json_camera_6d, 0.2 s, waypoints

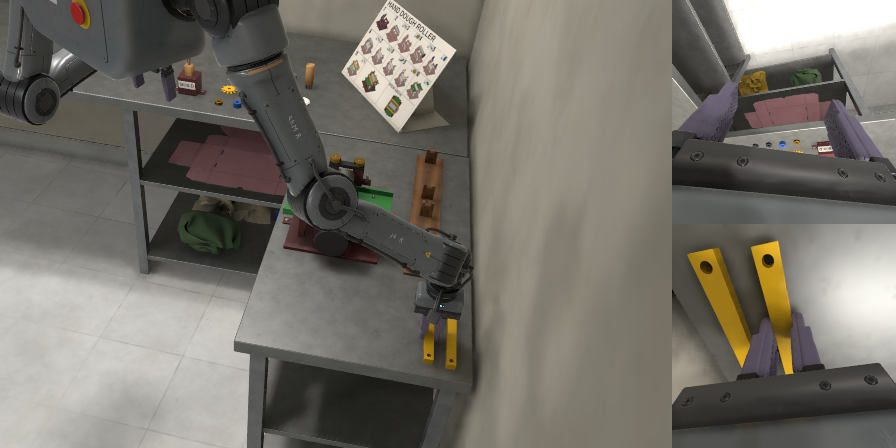R 202 232 1455, -10 77 63, -98 -17 4, 19. L -449 -337 1675, -1 68 73, -85 -39 35, 94. Base. Camera 1084, 10 -77 -62
{"right": {"position": [0.202, 0.232, 1.455], "rotation": [-0.137, 0.615, -0.776, -0.985, -0.168, 0.042], "gripper": 0.019}, "left": {"position": [-0.449, -0.337, 1.675], "rotation": [-0.526, 0.620, -0.583, -0.851, -0.392, 0.351], "gripper": 0.094}, "base": [0.000, 0.000, 0.000]}

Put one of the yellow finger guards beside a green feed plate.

{"right": {"position": [0.204, 0.224, 1.451], "rotation": [-0.137, 0.615, -0.776, -0.985, -0.168, 0.041], "gripper": 0.000}, "left": {"position": [-0.449, -0.337, 1.675], "rotation": [-0.526, 0.620, -0.583, -0.851, -0.392, 0.351], "gripper": 0.094}, "base": [0.000, 0.000, 0.000]}
